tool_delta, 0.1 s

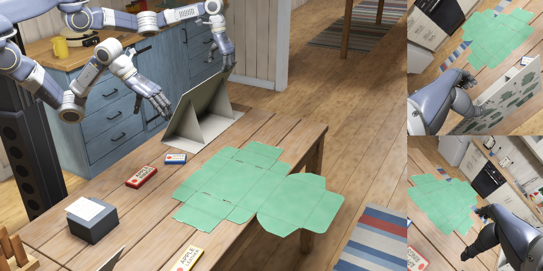R -201 620 1225, 0 100 0, 95 0 -30, 96, tips 15 -12 123, 21 106 124, 4 106 125, -13 107 122, -28 104 102. L 17 637 1658, -32 92 23, -66 -39 65, 57, tips 15 -11 124, 21 -83 125, 4 -83 125, -12 -84 122, -27 -85 109. Base. Camera 959, -3 50 86, 100 6 0

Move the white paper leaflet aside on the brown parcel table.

R500500500 L500501506500500500501t500500500i500500500m500500500r500500500l500500500 B500500500
